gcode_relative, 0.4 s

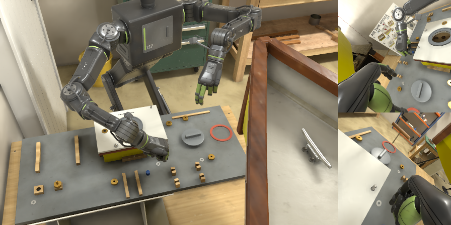R 539 -291 80, 1 1 -100, 34 94 1, 0, tips 21 44 81, 17 48 124, 6 43 75, -10 40 66, -22 39 60. L 492 -45 251, 1 0 -100, -53 85 0, 78, tips 15 0 125, 24 -93 126, 7 -93 125, -10 -40 66, -21 -39 60. Base. Camera 1205 -706 1095, -58 41 -70, 57 82 1

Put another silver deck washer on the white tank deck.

T1 G91 G1 X0.0 Y0.0 Z0.0 A0.0 B0.0 C0.0 S64.3
T1 M100 (thumb) -5.3 -51.9 40.3
T1 M100 (index) -1.9 51.9 -1.2
T1 M100 (little) 0.9 0.1 -0.1
T2 G91 G1 X0.0 Y0.0 Z0.0 A0.0 B0.0 C0.0 S77.9
